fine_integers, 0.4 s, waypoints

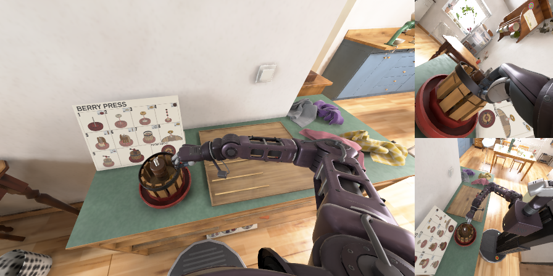R 407 32 950, 16 49 -86, 10 85 51, 0, tips 11 35 104, 19 46 106, 7 48 105, -8 34 48, -18 34 44. Base. Camera 129 -17 1383, 67 -13 -74, -19 -98 0
40651,3196,95021,2143,29019,7892,0,1143,3540,10352,1865,4637,10558,695,4824,10451,-806,3411,4834,-1795,3424,4351,0,0,0

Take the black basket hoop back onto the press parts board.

40547,3243,95714,2119,29009,7961,0,1849,6167,8863,1570,2997,9683,424,3372,9596,-807,3502,4746,-1778,3465,4318,14,-68,-1
